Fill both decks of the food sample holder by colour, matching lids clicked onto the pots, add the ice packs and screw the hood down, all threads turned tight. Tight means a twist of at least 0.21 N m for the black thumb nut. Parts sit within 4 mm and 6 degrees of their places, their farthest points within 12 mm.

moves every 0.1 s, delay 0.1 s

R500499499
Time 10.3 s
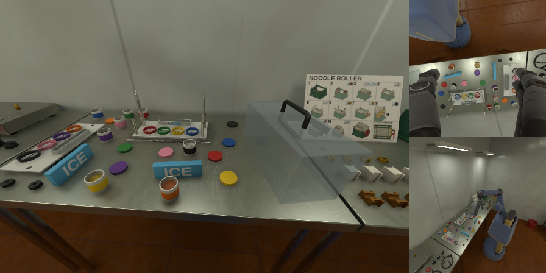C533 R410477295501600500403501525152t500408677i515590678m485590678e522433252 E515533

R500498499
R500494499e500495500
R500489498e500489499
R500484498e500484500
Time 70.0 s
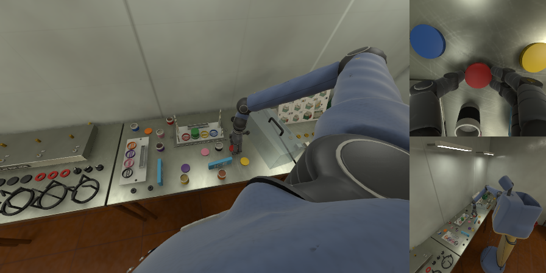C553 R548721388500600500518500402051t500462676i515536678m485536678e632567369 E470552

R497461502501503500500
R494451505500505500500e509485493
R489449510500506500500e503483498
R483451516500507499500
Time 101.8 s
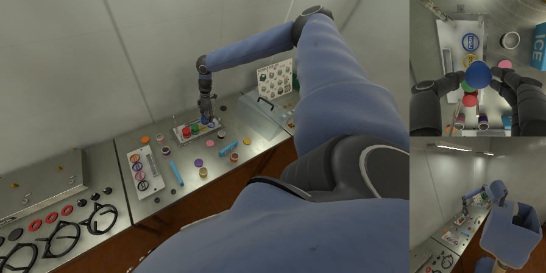C553 R500684428500600499547499412049t500464676i515535678m485536678e588547391 E470552

R527523531501498500500e501513500
R517522521
R508518510501499500500
R502510502
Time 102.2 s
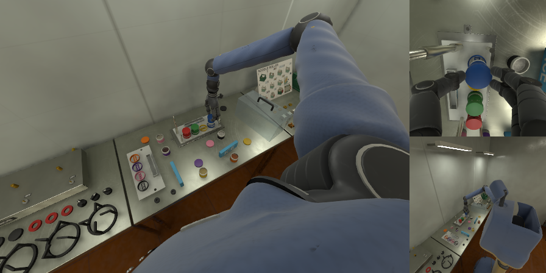C553 R510694440500600499549499413049t500464676i515535678m485536678e590551391 E470552

hold
hold
hold
hold
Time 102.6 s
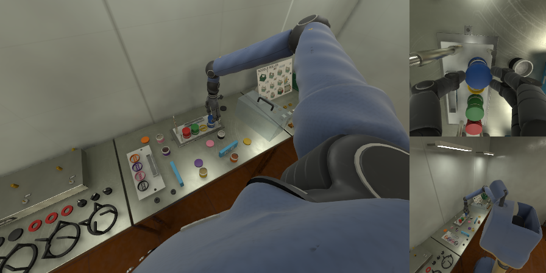C553 R511696440500600500550500413049t500464676i515535678m485536678e589552391 E470552

R499499499
R498499499
hold
hold
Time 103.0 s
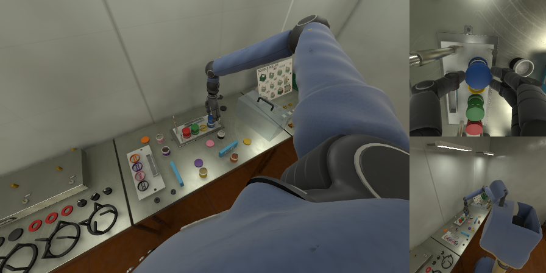C553 R510696441500600500550500413049t500464676i515535678m485536678e589552391 E470552

hold
R500505498
R499512498
R499514498
R500511499
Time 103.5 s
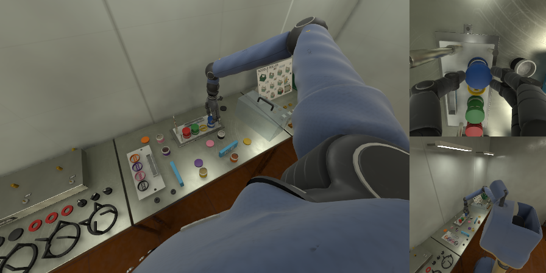C553 R510698441500600500549500413049t500464676i515535678m485536678e588554392 E470552

R500506498
hold
hold
hold
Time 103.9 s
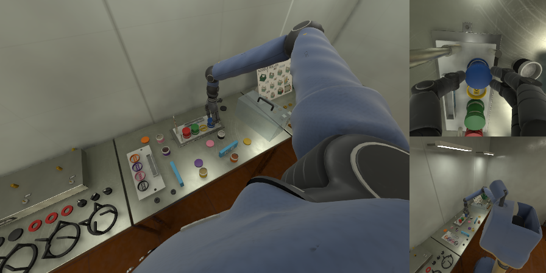C553 R510703440500600500549500413049t500464676i515535678m485536678e587556392 E470552

Rt500507498i500495499m500495499
R500498499t500501500i500499500m500499500
Rt500498500i500501500m500501500
Rt500498500i500503500m500503500
Rt500497500i500504500m500504500
